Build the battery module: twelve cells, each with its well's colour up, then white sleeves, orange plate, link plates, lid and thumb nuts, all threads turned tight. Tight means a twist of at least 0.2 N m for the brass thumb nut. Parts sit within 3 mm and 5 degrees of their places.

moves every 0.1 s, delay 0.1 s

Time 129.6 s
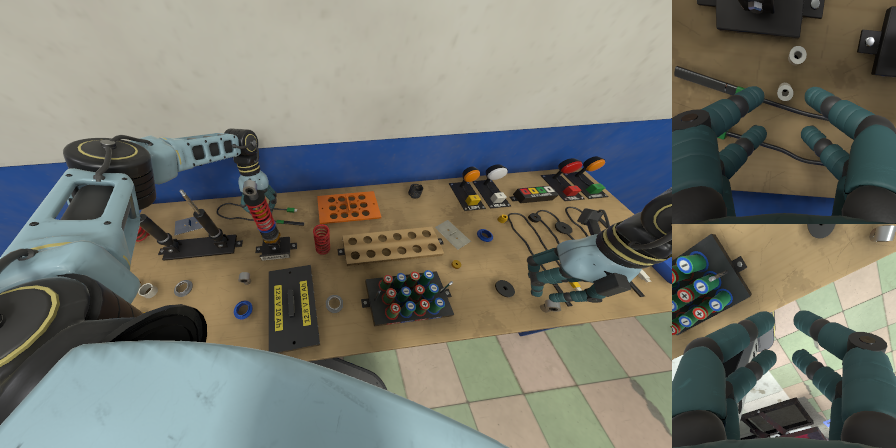C555 R598606288500600500595500467014t518485631i519515631m481515631r481486631e627555217 L439650366506596473402500478030t519524631i519477631m481477631r481523631e415566314

hold
hold
hold
L498502499t500495500i500506500m500506500r500495500
L497506500
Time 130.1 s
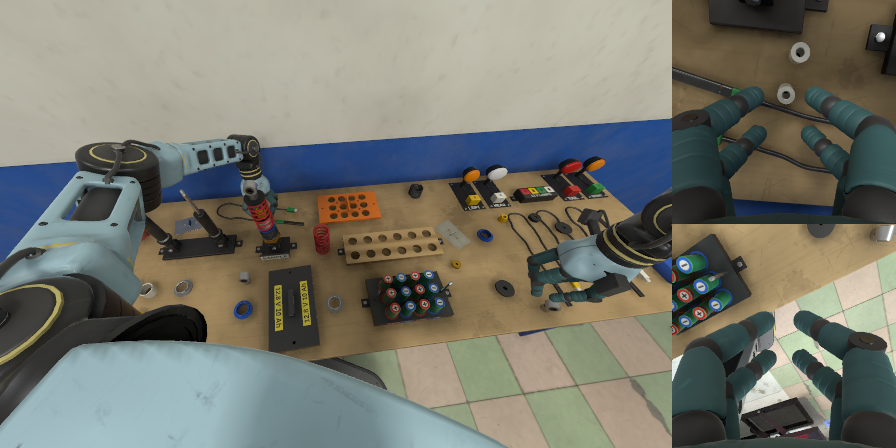C555 R598606288500600500595500467014t518485631i519515631m481515631r481486631e627555217 L439652366506596473402500479030t519523631i519477631m481477631r481523631e415566314

L498514500t500495500i500506500m500506500r500494500
L499521499t500495500i500506500m500506500r500494500
L500520499t500495500i500506500m500506500r500494500
L500514499t500495500i500506500m500506500r500494500
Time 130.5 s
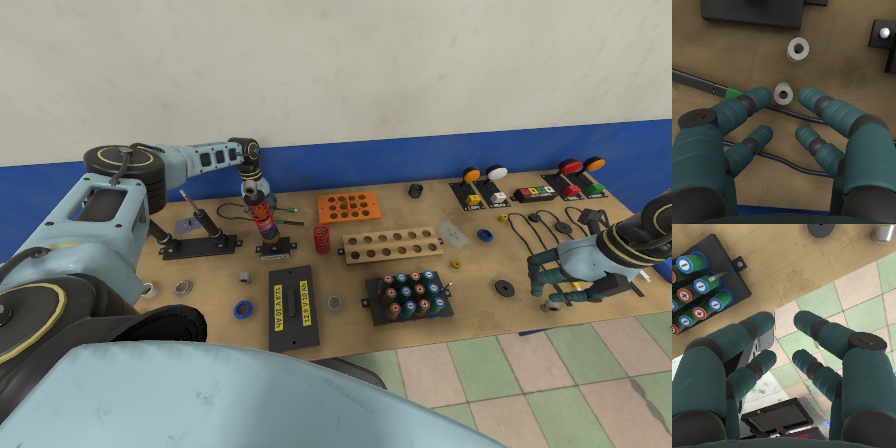C555 R598606288500600500595500467014t518485631i519515631m481515631r481486631e627555217 L438656366506596473402500479016t519517631i519484631m481484631r481516631e418569315

Lt500494500i500506500m500506500r500494500
Lt500500499i500501500m500506500r500494500
Lt500500499i500500499m500506500r500494500
Lm500506500r500494500
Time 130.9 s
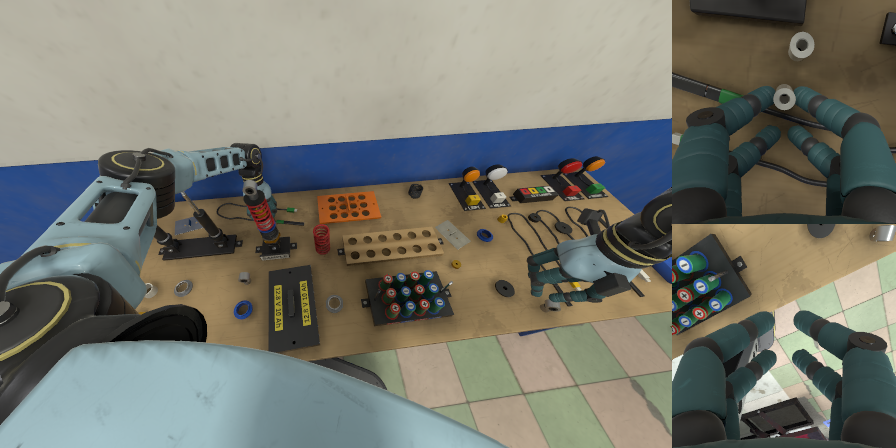C555 R598606288500600500595500467014t518485631i519515631m481515631r481486631e627555217 L438659367506596473402500479012t519514631i519486632m481491631r481509631e419571315

Lt500497499i500506498m500503498r500497498
L499497499t500493498i500512496m500507496r500493496
L499483498t500490497i500517494m500512493r500488493
L500466498t500489496i500517493m500513493r500487493
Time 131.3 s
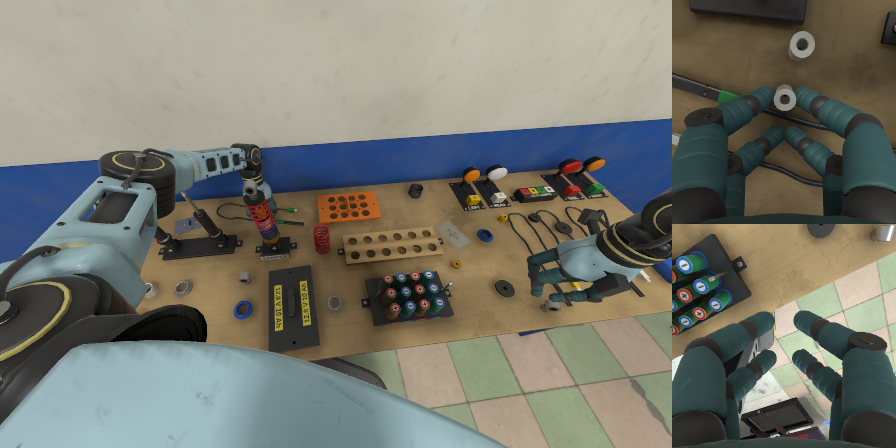C555 R598606288500600500595500467014t518485631i519515631m481515631r481486631e627555217 L438659367506596473402500479010t519514631i519487631m481494631r481506630e418570315

L500447499
L500433499
L500425499t500490496
L500421498e483466493
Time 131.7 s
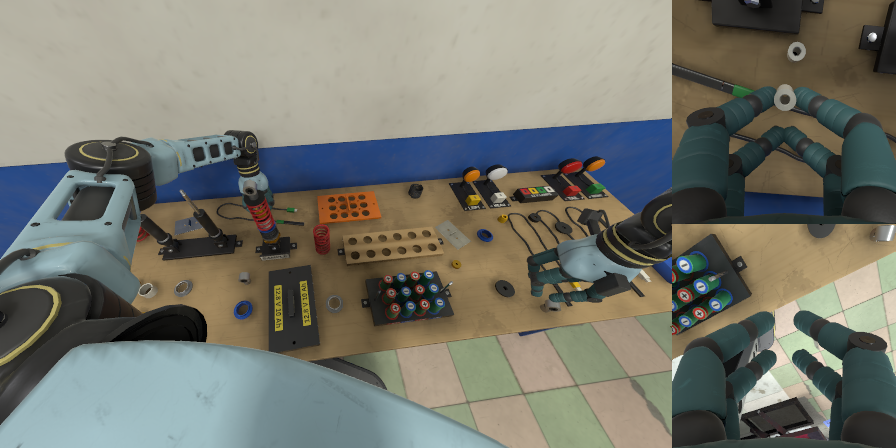C555 R598606288500600500595500467014t518485631i519515631m481515631r481486631e627555217 L438646367506596474402500479009t519513631i519488631m481495630r481506630e413564313

L499420498
L499420498
L499420498
L500420498499501499500
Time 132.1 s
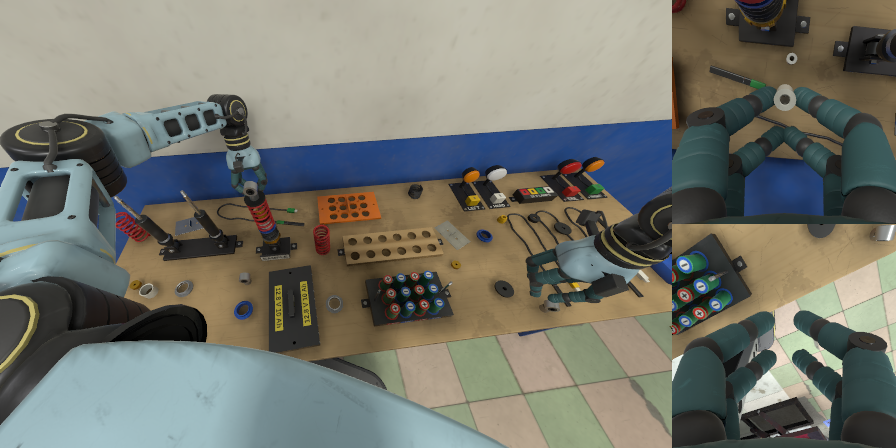C555 R598607288500600500595500467014t518485631i519515631m481515631r481486631e627555217 L438620367506596474402500478009t519513631i519488631m481495630r481506630e407553310

L502420497500504499500
L506421494500509497500
L513426488502521494500
L521434480504533490500
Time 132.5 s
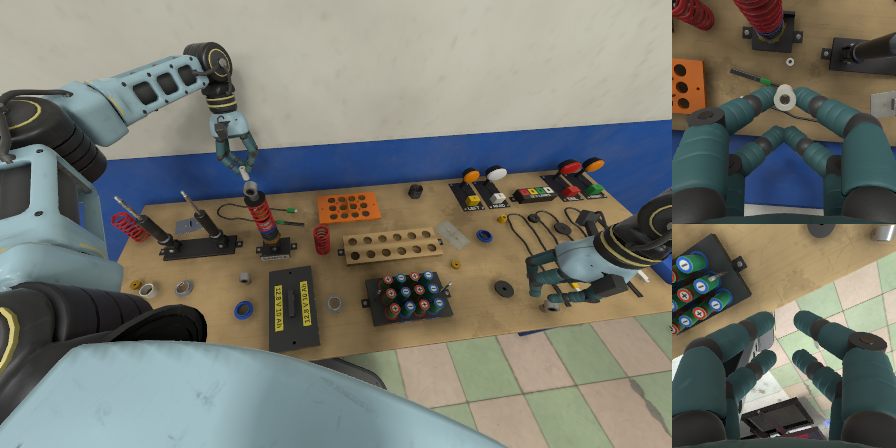C555 R598607288500600500595500467014t518485631i519515631m481515631r481486631e627555217 L439600366506596474402501482009t519513631i519488631m481495630r481506630e406547309

L528451474506545486500e495486493
L533468469507553484500
L535483468507558484500
L536492467508560484500
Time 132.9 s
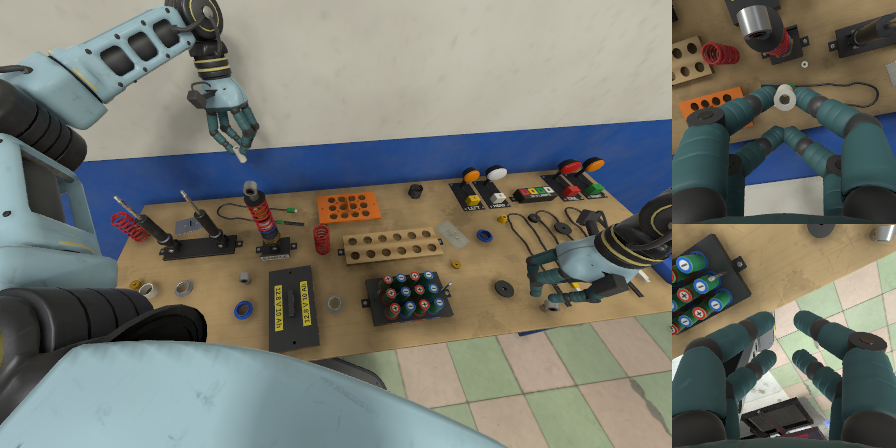C555 R598606288500600500595500467014t518485631i519515631m481515631r481486631e627555217 L447581359508597478405515528009t519513631i519488631m481495630r481506630e403542306

L537497467509560484500
L537499466509560484500
L537499466510560485500
L537499466510560485500e499500499
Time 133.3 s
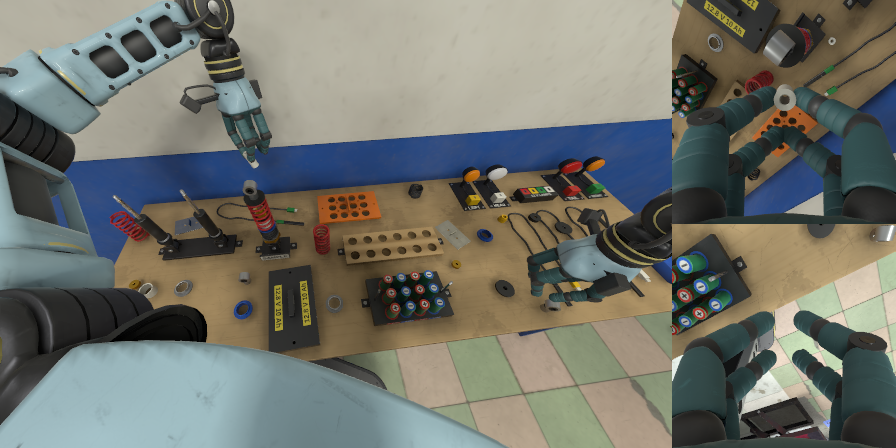C555 R598606288500600500595500467014t518485631i519515631m481515631r481486631e627555217 L459580350511598481443522580009t519513631i519488631m481495630r481506630e401543305

L537500467511561486500
L537500467511561487500
L537500467512561487500
L537500466512560488500
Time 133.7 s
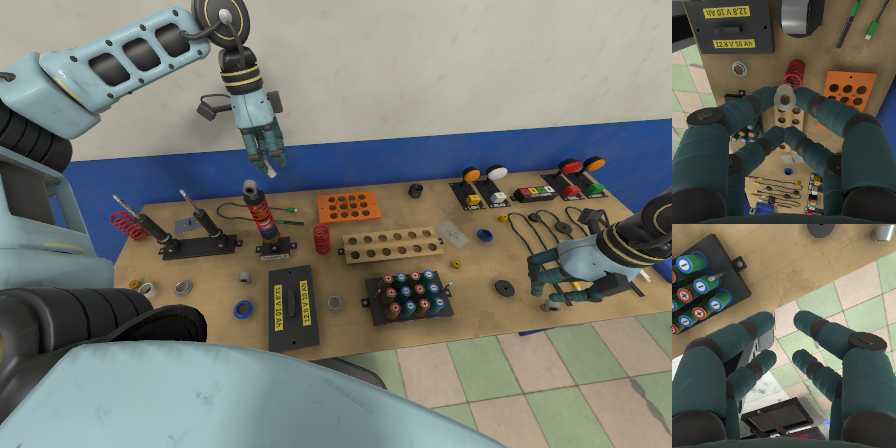C555 R598606288500600500595500467014t518485631i519515631m481515631r481486631e627555217 L470580340513598485505514599009t519513631i519488631m481495630r481506630e402543305

L537499466513560488500
L537500466513560489500
L537500467514560490500e512498509
L537500467514560491500e514496510
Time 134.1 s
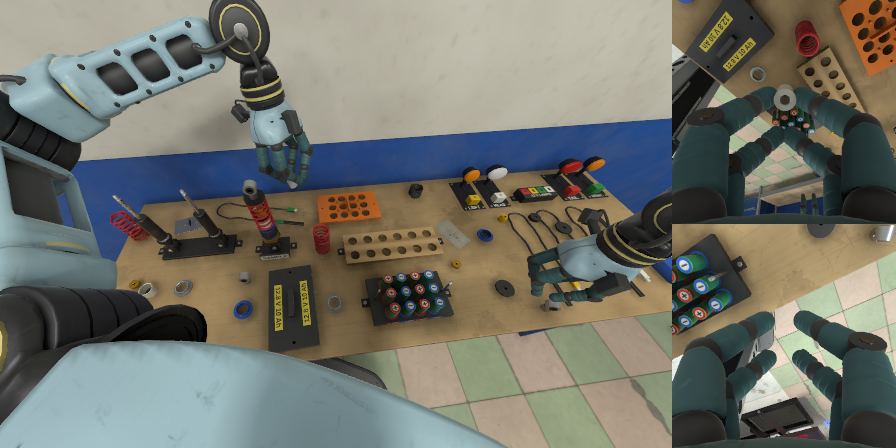C555 R598606288500600500595500467014t518485631i519515631m481515631r481486631e627554217 L481580330516598489564498577009t519513631i519488631m481495630r481506630e404543307

L537499467514560491500
L536499467515560492500
L536500467515560492500
L536500467516560493500
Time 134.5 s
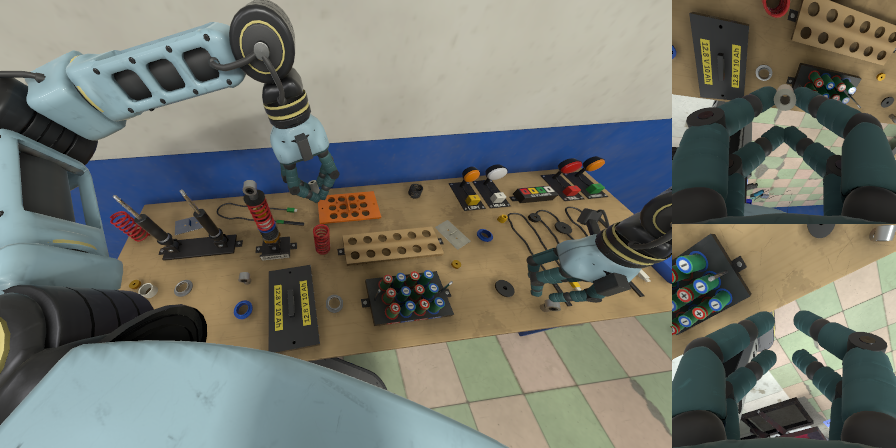C555 R598606288500600500595500467014t518485631i519515631m481515631r481486631e626555217 L493580321519598493596483523009t519513631i519488631m481495630r481506630e410542311

L536500467516560493500
L536499467517560494500e530497514
L536500467517559495500e532494513
L536501467518559495500
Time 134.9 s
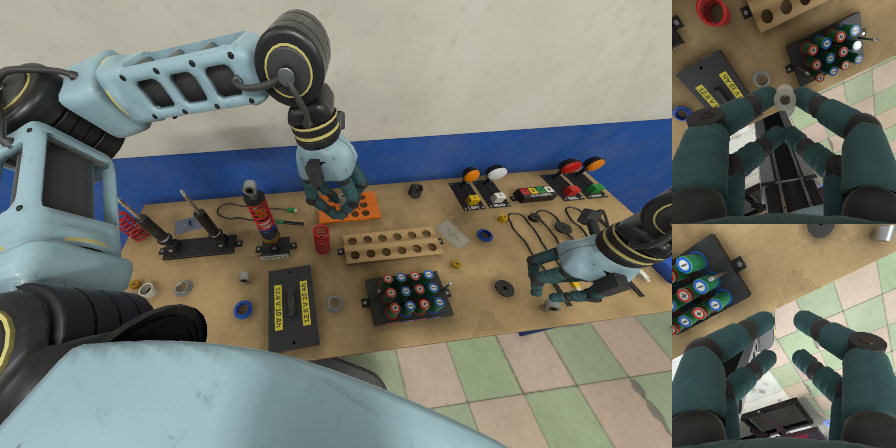C555 R598606288500600500595500467014t518485631i519515631m481515631r481486631e626555217 L504580312522598497588479458009t519513631i519488631m481495630r481506630e418541316

L536507467518559496500
L535515468518558496500
L531533471517552497500
L526550475515544498500
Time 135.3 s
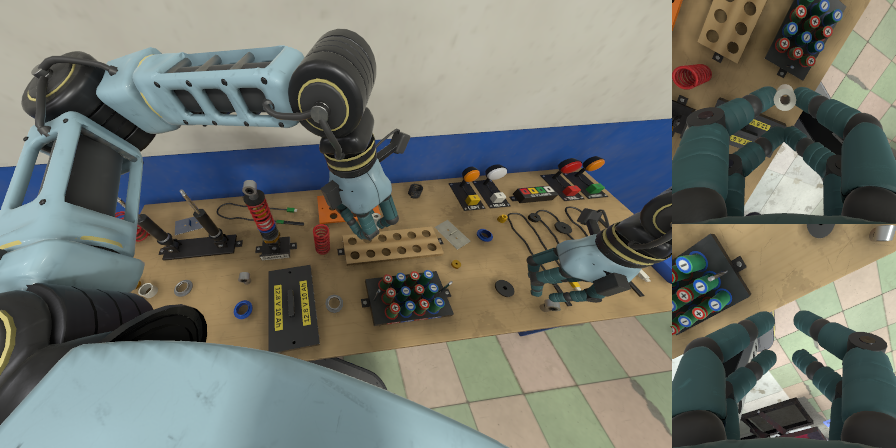C555 R598606288500600500595500467014t518485631i519515631m481515631r481486631e626555217 L516583302525597501546489412009t519513631i519488631m481495630r481506630e430542320

L517564482510531498500
L510572488506519499500
L503576494e506534504
Re500500501 L500577496e504534502
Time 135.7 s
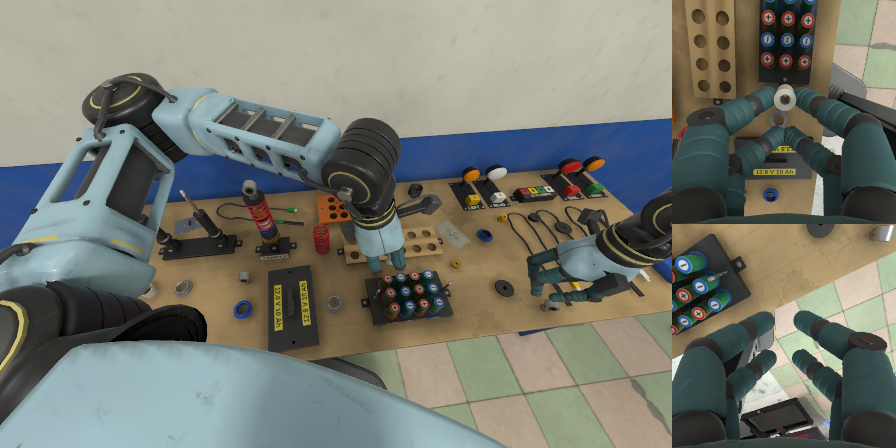C555 R598606288500600500595500467014t518485631i519515631m481515631r481486631e626554217 L522601297527596503515499401009t519513631i519488631m481495630r481506630e436551322

L498573498e501532501
L497567498500500499500
L497553499
L497539499
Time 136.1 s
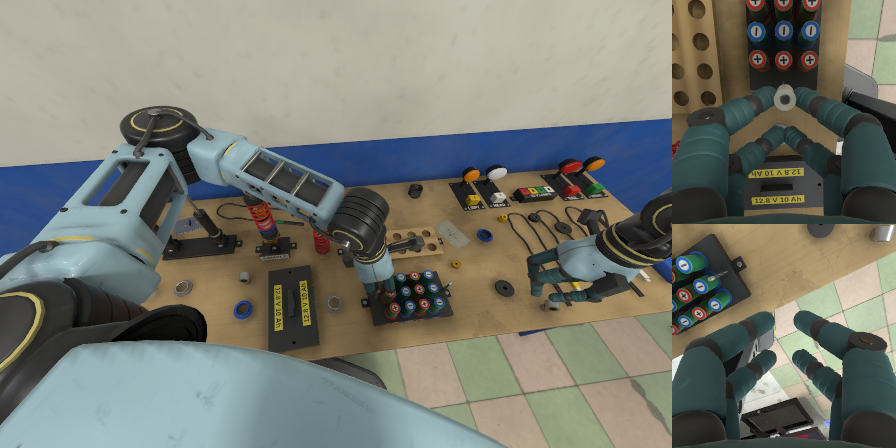C555 R598606288500600500595500467014t518485631i519515631m481515631r481486631e626555217 L522623296527596503512500401009t519513631i519488631m481495630r481506630e437560322

L497524499
hold
hold
L499501500
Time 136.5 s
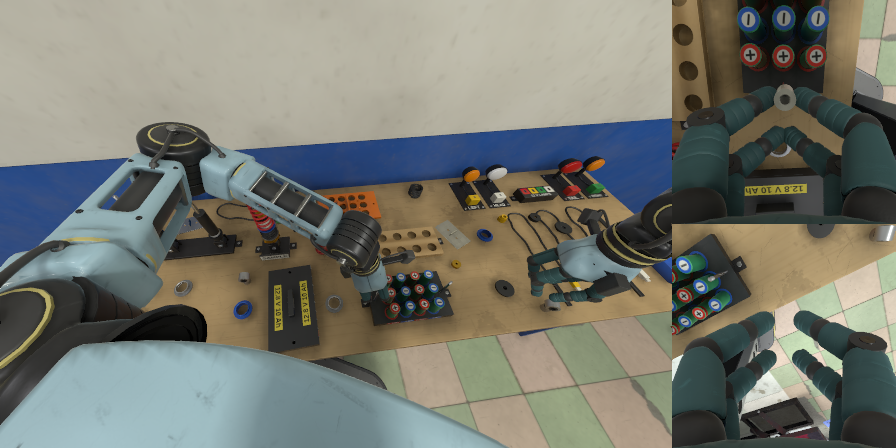C555 R598606288500600500595500467014t518485631i519515631m481515631r481486631e626555217 L522631296527596503512500401009t519513631i519488631m481495630r481506630e437563322

hold
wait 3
L499500500501500500500
L498501500502500499500
L498503500503500499500
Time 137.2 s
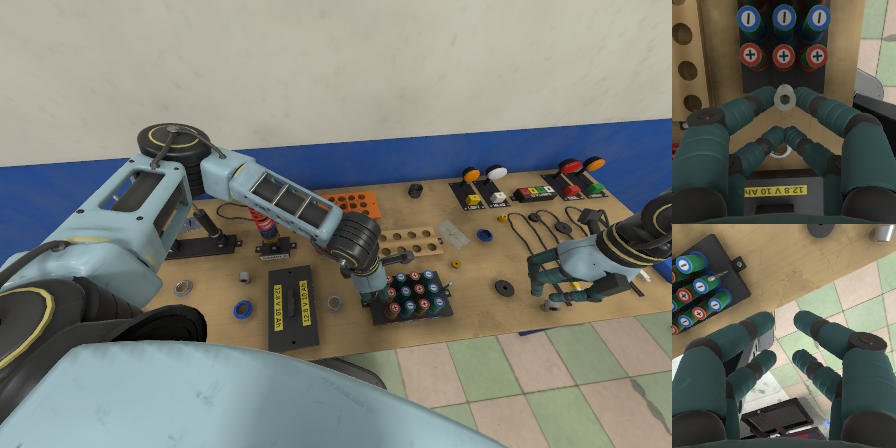C555 R598606288500600500595500467014t518485631i519515631m481515631r481486631e626555217 L522631297527596504513500401009t519513631i519488631m481495630r481506630e437563322

L498505499
L498506499
L499507499
L499507499
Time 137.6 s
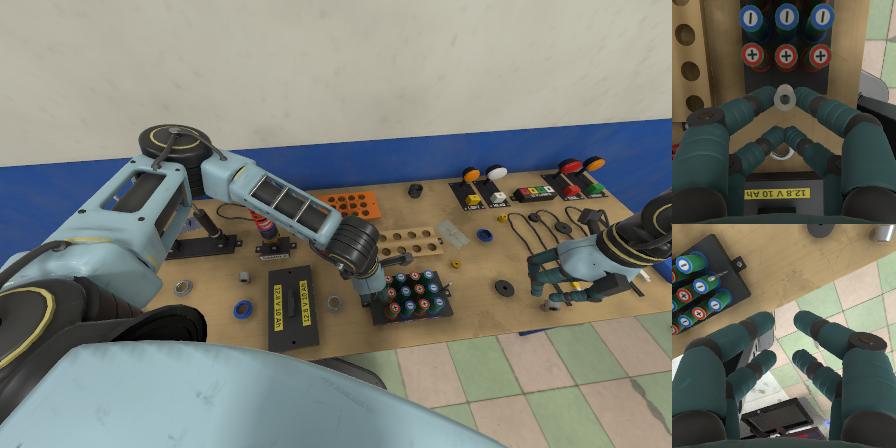C555 R598606288500600500595500467014t518485631i519515631m481515631r481486631e626555217 L522633297528596506513502401009t519513631i519488631m481495630r481506630e437564322

L499508499
L499508499
L499508499
L499506500
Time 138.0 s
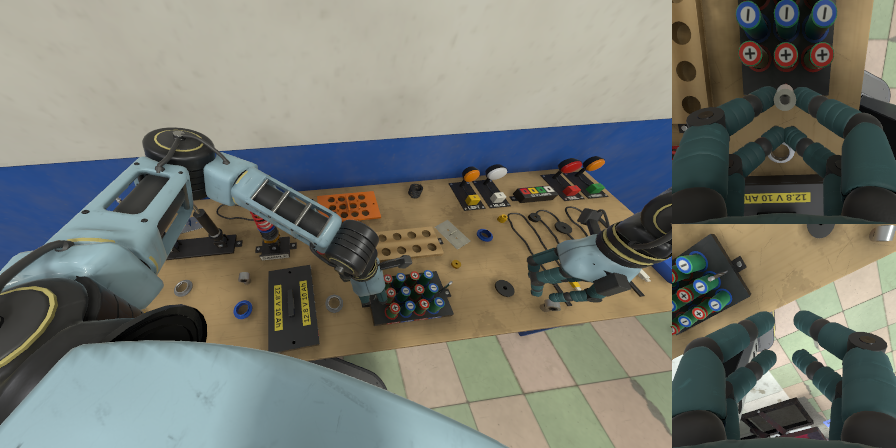C555 R598606288500600500595500467014t518485631i519515631m481515631r481486631e626555217 L522635297528596506513502401009t519513631i519488631m481495630r481506630e437565321

hold
hold
hold
hold
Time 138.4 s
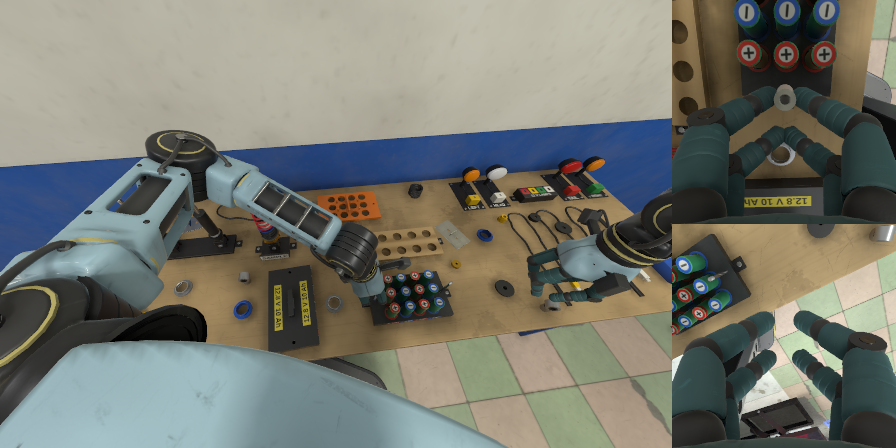C555 R598606288500600500595500467014t518485631i519515631m481515631r481486631e626555217 L522637297528596506513502401009t519513631i519488631m481495630r481506630e437566321

L498514499
L499529499
L499540499
L499543499
L498537499
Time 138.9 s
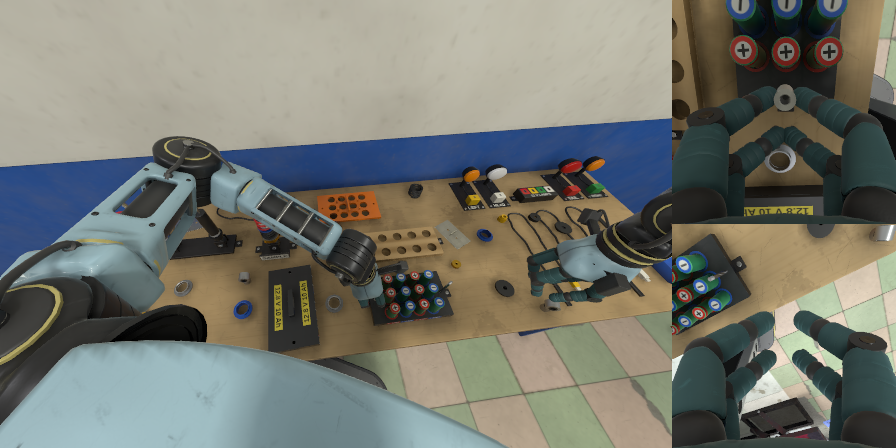C555 R598606288500600500595500467014t518485631i519515631m481515631r481486631e626555217 L522645297528596506513502401009t519513631i519488631m481495630r481506630e438571320

L498529498
L498517499
hold
hold
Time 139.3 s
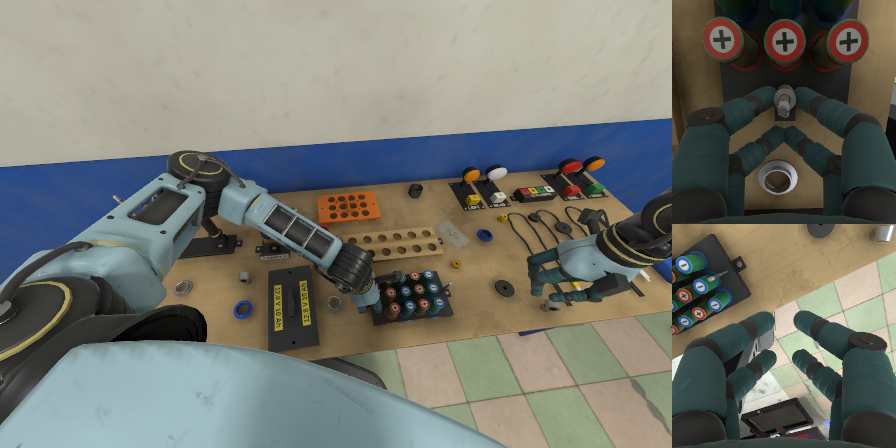C555 R598606288500600500595500467014t518485631i519515631m481515631r481486631e626555217 L522653297528596506513502401009t519513631i519488631m481495630r481506630e439575319

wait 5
L498500500
hold
hold
Lt500495498i500508497m500506497r500494497
Lt499500500i500499500m500501500r500501500
Lt500502500i500498500m500498500r500502500
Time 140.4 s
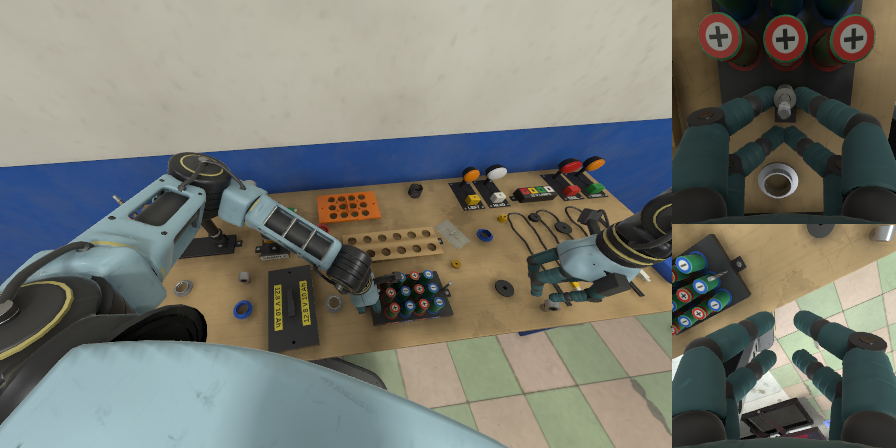C555 R598606288500600500595500467014t518485631i519515631m481515631r481486631e626555217 L521654297528596506513502401010t519514631i519488631m481494630r481506630e439575319

Lt500504500i500496500m500496500r500504500
L499497500t500510500i500490499m500485500r500513500
L499494500t500511500m500485500r500514500
L499482499t500505500m500487500
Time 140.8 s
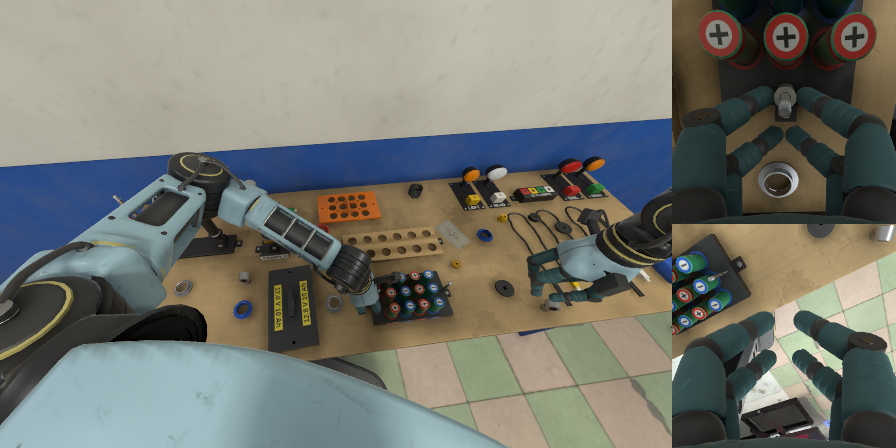C555 R598606288500600500595500467014t518485631i519515631m481515631r481486631e626555217 L521654297528596506513502401023t518521631i519481631m481487631r481514630e439575319

L499470499i500497500m500493500r500507500
L499456499
L499445500e494470506
L498436501499497500500e492464506
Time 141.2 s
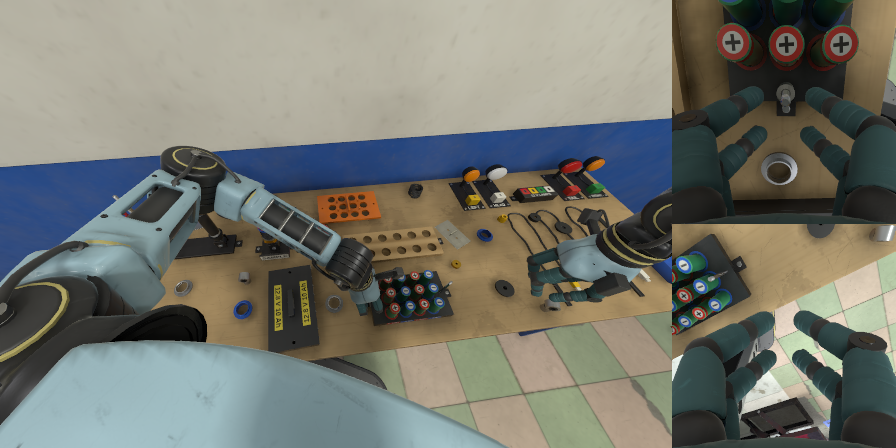C555 R598606288500600500595500467014t518485631i519515631m481515631r481486631e626555217 L521645297528596506513502401031t518524631i519476631m481477631r481523631e437569321

L495429503497494500500
L490426506494486500500
L485425509491479500500
L481425511489473501500
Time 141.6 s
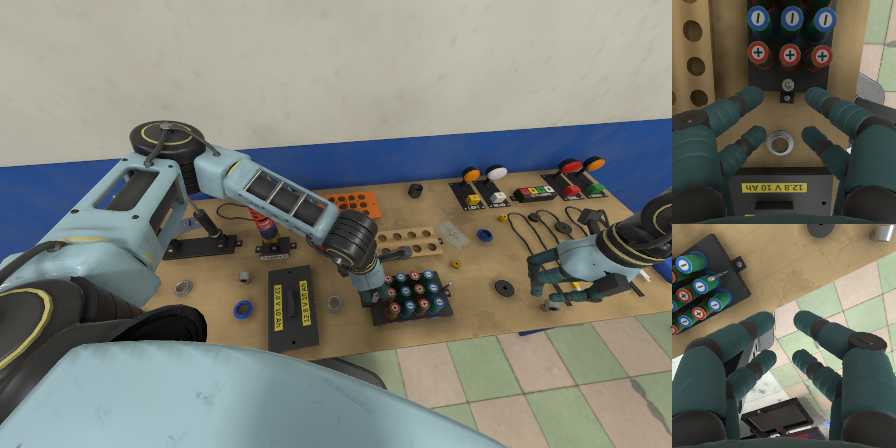C555 R598606288500600500595500467014t518485631i519515631m481515631r481486631e626555217 L520624298528596505521499402031t518524631i519476631m481477631r481523631e432558321

L479425514488469501500
L476426516486464501500
L472429519484459502500
L468436522481452503500e468475486
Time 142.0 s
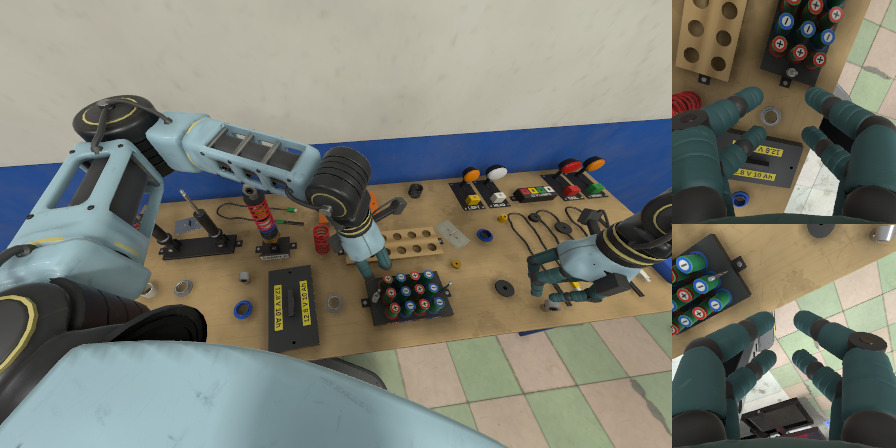C555 R598606288500600500595500467014t518485631i519515631m481515631r481486631e626555217 L514601303527596502551487415031t518524631i519476631m481477631r481524631e424550319

L465445524480447504500
L463459526479443505500
L462471526479442506500
L462483527479441507500
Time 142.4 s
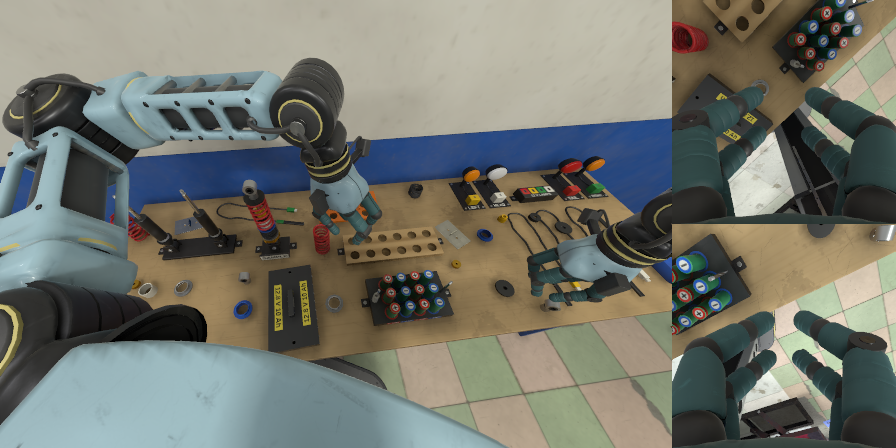C555 R598606288500600500595500467014t518485631i519515631m481515631r481486631e626555217 L504585310524597496588477458031t518524631i519476631m481477631r481523631e414544314

L462491528479441508500
L462496528480440509500
L462498528481441510500
L462499527482441512500e482498487
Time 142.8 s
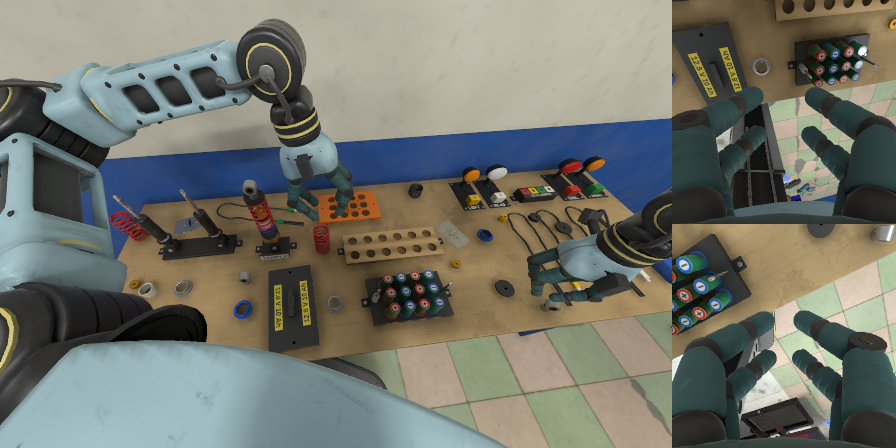C555 R598606288500600500595500467014t518485631i519515631m481515631r481486631e626555217 L492582318522597488596481522031t518524631i519476631m481477631r481523631e406545309

L461500527482441513500
L462500527482441514500
L462500526483442514500
L462500527483442515500
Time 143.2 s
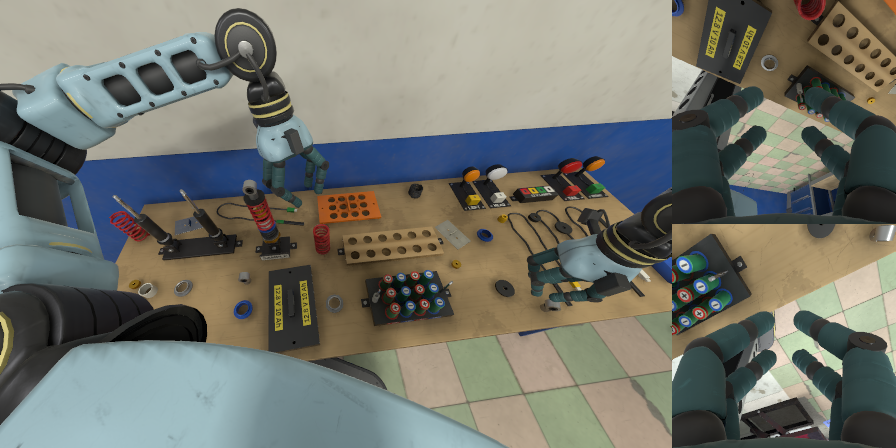C555 R598606288500600500595500467014t518485631i519515631m481515631r481486631e627555217 L481582326519596481565502576031t518524631i519476631m481477631r481523631e402545306

L462500527484442516500
L462500527484442518500
L462500526484443519500
L462500526485443520500
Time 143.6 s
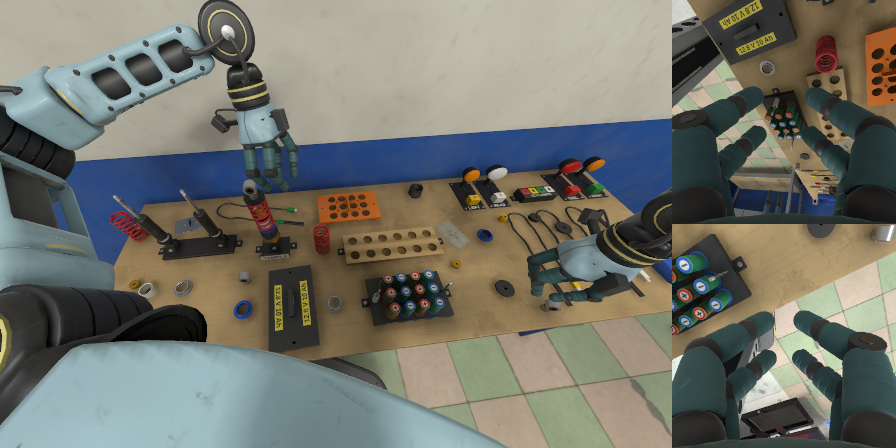C555 R598606288500600500595500467014t518485631i519515631m481515631r481486631e627555217 L469582335516595475508524597031t518524631i519476631m481477631r481524631e400546304

L462500526486443521500e502495501
L463500527486443522500
L463500527487443523500
L463500527487444524500
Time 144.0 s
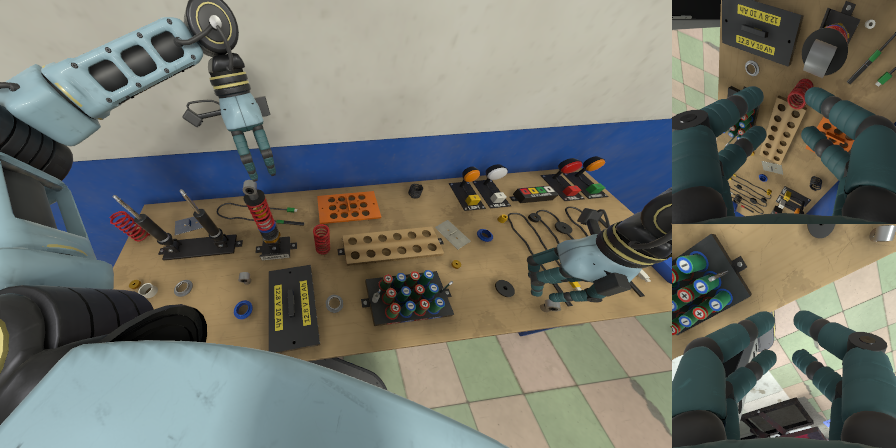C555 R598606288500600500595500467014t518485631i519515631m481515631r481486631e627555217 L458582343513594468447534578031t518524631i519476631m481477631r481524631e400545304

L463500527487444525500
L462500526488445526500
L463503526488446526500
L466517523490451525500
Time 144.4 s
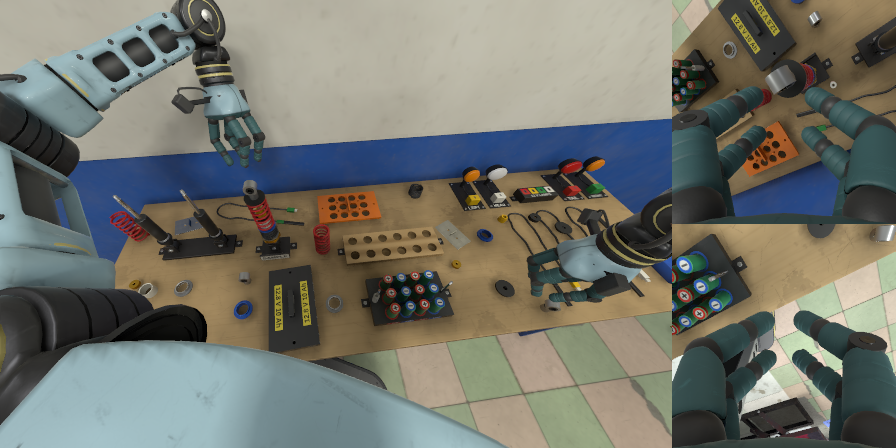C555 R598606288500600500595500467014t518485631i519515631m481515631r481486631e627555217 L446582351511592461407523529031t518524631i519476631m481477631r481524631e403544307

L471534520492458522500
L480553513495471516500
L489566507e504517506
L495574502e503519505
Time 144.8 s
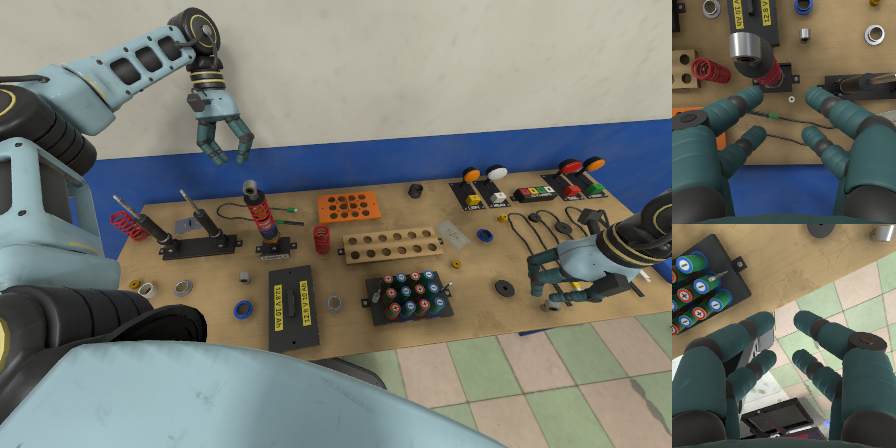C555 R598606288500600500595500467014t518485631i519515631m481515631r481486631e627555217 L438592357508590457401502486031t518524631i519476631m481477631r481524631e406547309

L498577500
L499578499
L499578499
L499578498
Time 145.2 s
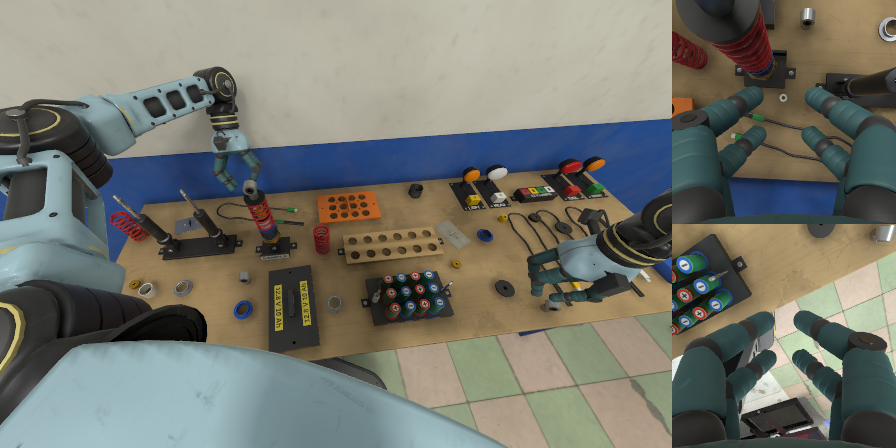C555 R598606288500600500595500467014t518485631i519515631m481515631r481486631e627554217 L437616358508590456402500483031t518524631i519476631m481477631r481524631e407554311

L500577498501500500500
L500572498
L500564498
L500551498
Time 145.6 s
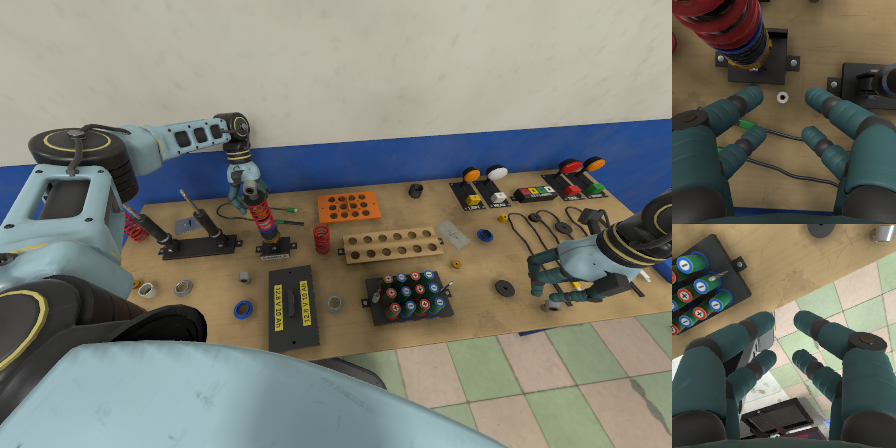C555 R598606288500600500595500467014t518485631i519515631m481515631r481486631e627554217 L437639357508590456402500482031t518524631i519476631m481477631r481524631e412563313

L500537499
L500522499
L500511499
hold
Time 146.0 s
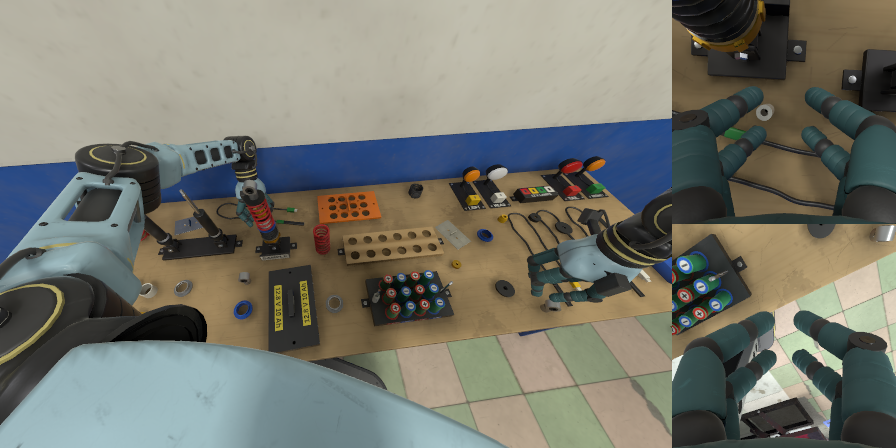C555 R598606288500600500595500467014t518485631i519515631m481515631r481486631e627554217 L437651357508590456402500482031t518524631i519476631m481477631r481524631e416568314

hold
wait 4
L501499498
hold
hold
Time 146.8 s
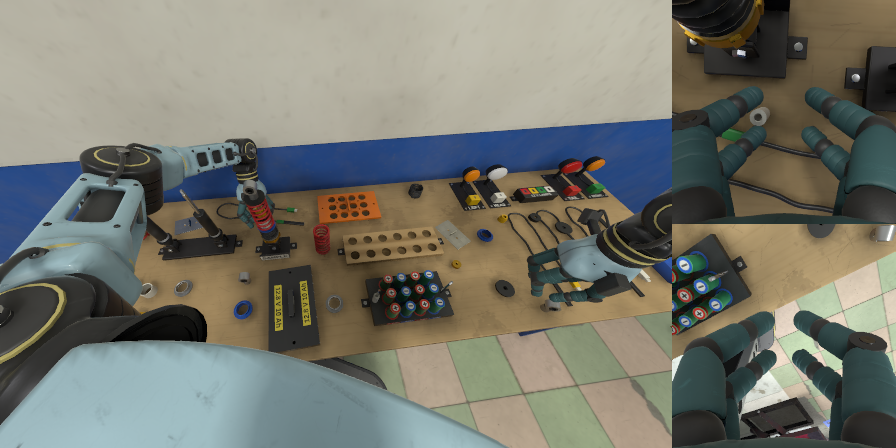C555 R598606288500600500595500467014t518485631i519515631m481515631r481486631e627554217 L437651357508590457402500482031t518524631i519476631m481477631r481524631e416568314

hold
L500484499
L500468499
L500449499
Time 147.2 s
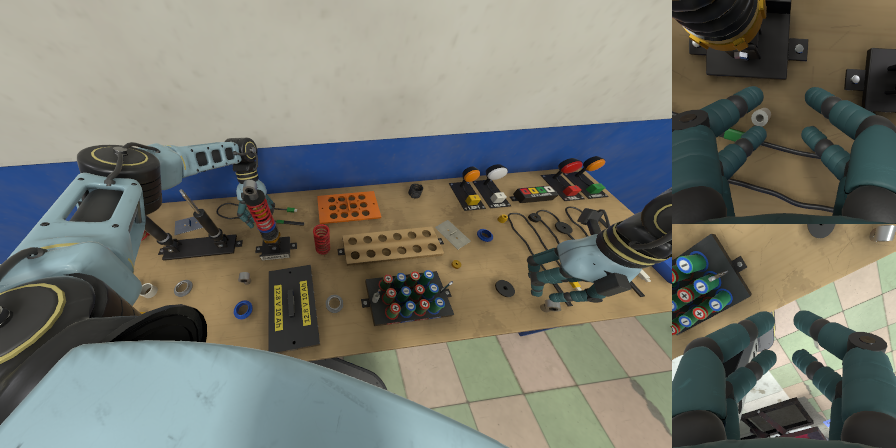C555 R598606288500600500595500467014t518485631i519515631m481515631r481486631e627554217 L437650357508590457402500482031t518524631i519476631m481477631r481524631e415567314

L500436498
L500428498
L500425499e486470494
L500424499e491470494
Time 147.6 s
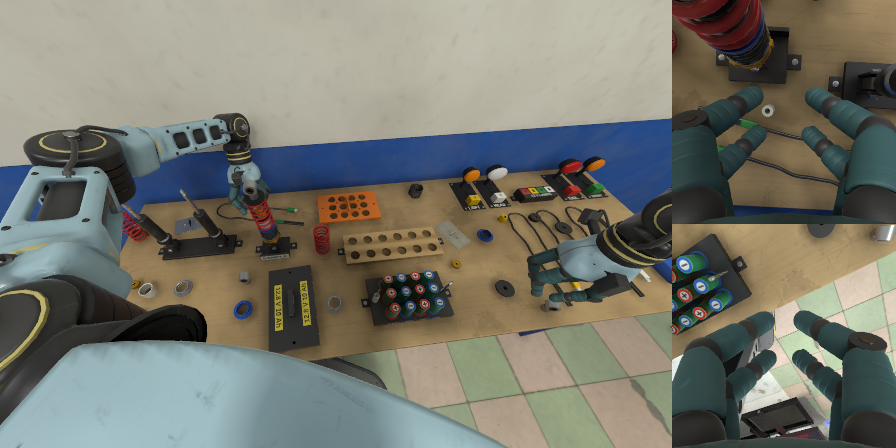C555 R598606288500600500595500467014t518485631i519515631m481515631r481486631e627555217 L438628357508590458402500482031t518524631i519476631m481477631r481524631e408557311

R500500499 L500423499
L502424502
L505430505
L511461511
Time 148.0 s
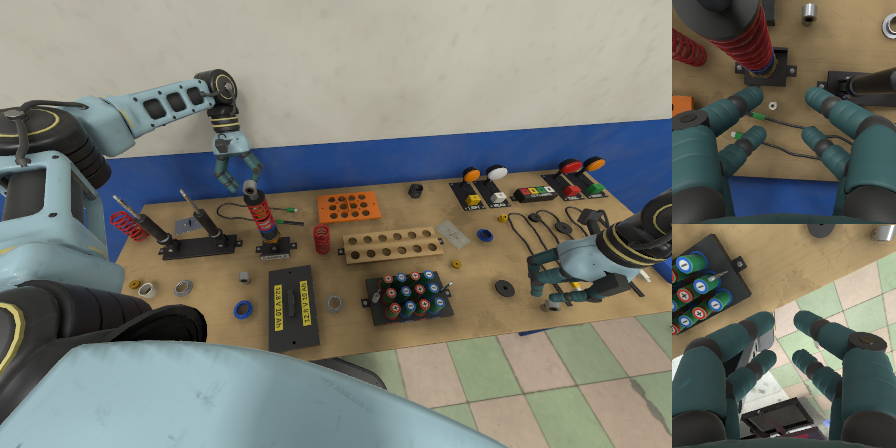C555 R598606288500600500595500467014t518485631i519515631m481515631r481486631e627555217 L438608358508590458402500482031t518524631i519476631m481477631r481524631e406551310

L515498516
L514534515
L509557510
L504568504
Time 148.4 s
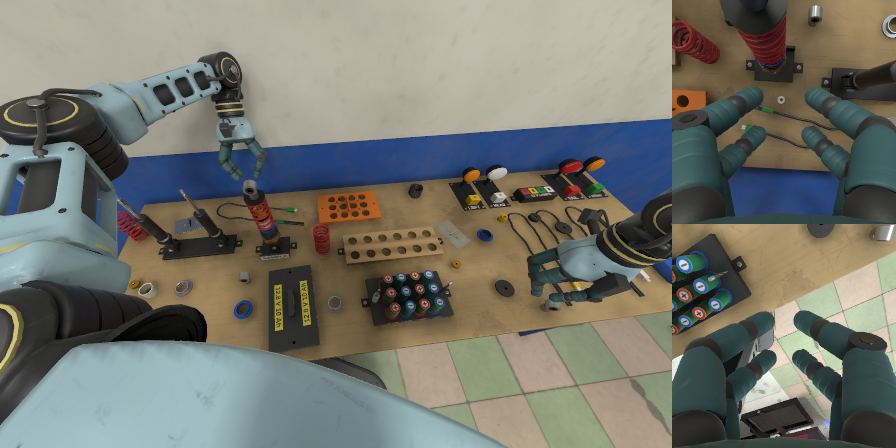C555 R598606288500600500595500467014t518485631i519515631m481515631r481486631e626554217 L442609363508590457402500482031t518524631i519476631m481477631r481524631e413551314

L501573500
L499574498
L500574498
L499569498
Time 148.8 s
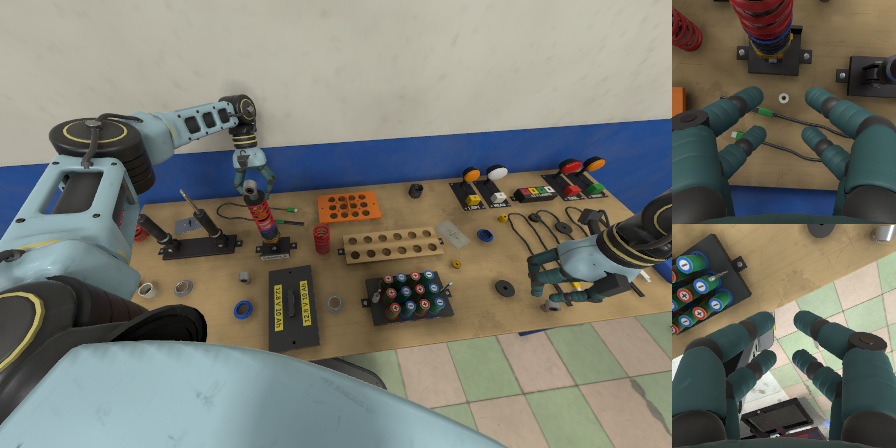C555 R598606288500600500595500467014t518485631i519515631m481515631r481486631e627555217 L442632363508590456402500483031t518524631i519476631m481477631r481524631e418560316

L500562499
L500549499
L500536498
L500521498
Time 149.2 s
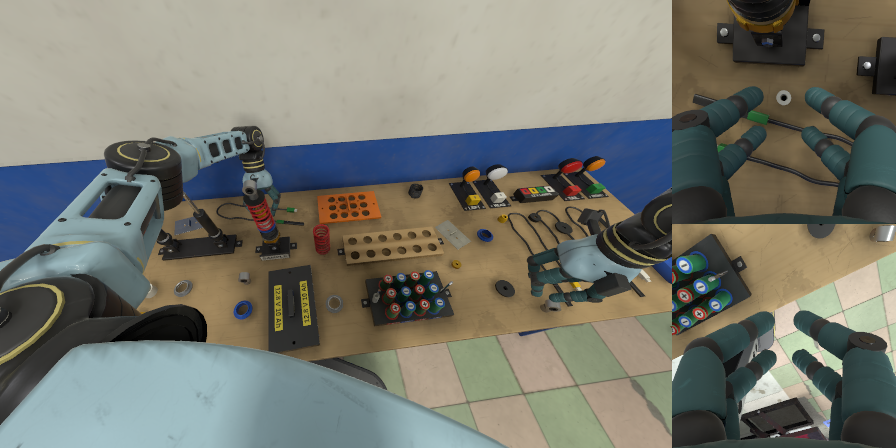C555 R598606288500600500595500467014t518485631i519515631m481515631r481486631e627554216 L442649363508590456402500482031t518524631i519476631m481477631r481524631e424569317

hold
hold
hold
hold
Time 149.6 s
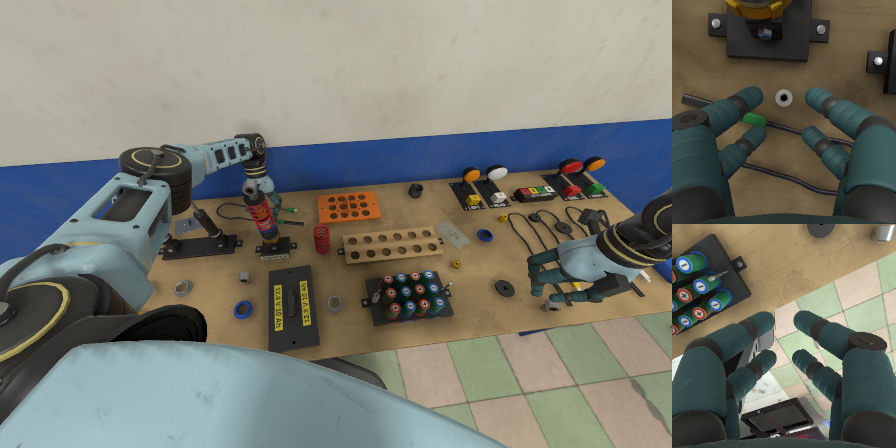C555 R598606288500600500595500467014t518485631i519515631m481515631r481486631e627555217 L442651363508590457402500482031t518524631i519476631m481477631r481524631e425571317

hold
L499502499503500501500t500498500i500503500m500502500r500498500
L499506499506500501500t500495499i500508498m500507499r500493499
L499509499508500501500t500499500i500503500m500502500r500498500
L500512498509500501500t500495499i500508498m500507498r500493498
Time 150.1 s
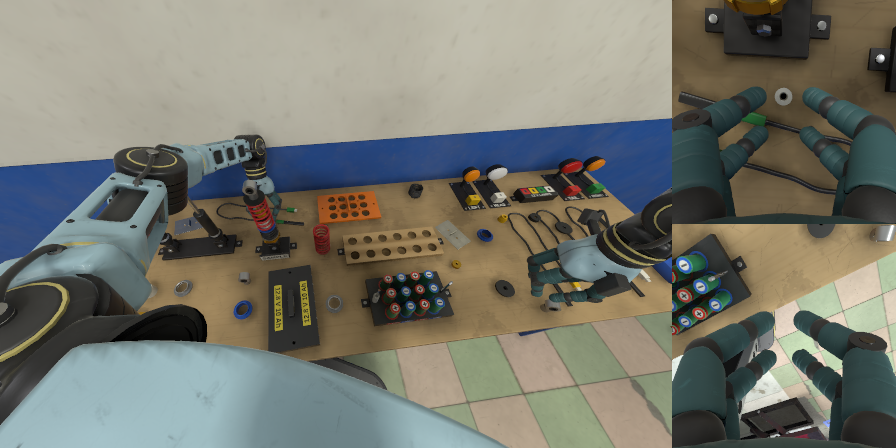C555 R598606288500600500595500467014t518485631i519515631m481515631r481486631e626554217 L442652363507591460402500483024t518521631i519480630m481480630r481520630e424570317

L500514498509499501500t500500501i500498501m500498501r500501501
L500515498508499501500m500498501
L500512498
Lt500501500
